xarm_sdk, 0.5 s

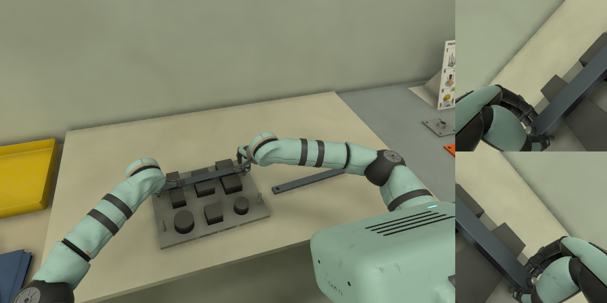R 631 -6 918, 0 0 -100, 100 5 0, 21, tips 13 23 104, 18 57 105, 3 57 105. L 617 272 918, 0 0 -100, -100 -5 0, 21, tips 14 -23 104, 18 -57 105, 4 -57 105. Base. Camera 106 216 1583, 66 -21 -72, -27 -96 3
right.set_servo_cartesian([630.9, -6.4, 917.9, 179.9, 0.1, 93.0])
right.set_gripper_position(219)
right.move_thumb(12.7, 23.4, 104.2)
right.move_index(17.5, 56.6, 105.2)
right.move_middle(3.4, 56.8, 105.0)
left.set_servo_cartesian([616.9, 272.3, 918.2, -179.9, -0.2, -87.3])
left.set_gripper_position(221)
left.move_thumb(13.8, -23.4, 103.9)
left.move_index(17.6, -56.8, 105.0)
left.move_middle(3.7, -57.2, 104.7)
base.move(0.0, 0.0, 0.0)

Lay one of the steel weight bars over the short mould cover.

right.set_servo_cartesian([622.8, -61.4, 951.6, 180.3, 0.0, 93.5])
right.set_gripper_position(359)
right.move_thumb(12.8, 16.3, 104.2)
right.move_index(17.5, 62.4, 105.2)
right.move_middle(3.4, 62.5, 105.1)
left.set_servo_cartesian([607.0, 220.3, 951.2, -179.9, -0.2, -86.7])
left.set_gripper_position(358)
left.move_thumb(13.7, -16.0, 104.0)
left.move_index(17.6, -62.5, 105.0)
left.move_middle(4.0, -62.9, 104.6)
base.move(-0.2, -0.2, 0.0)
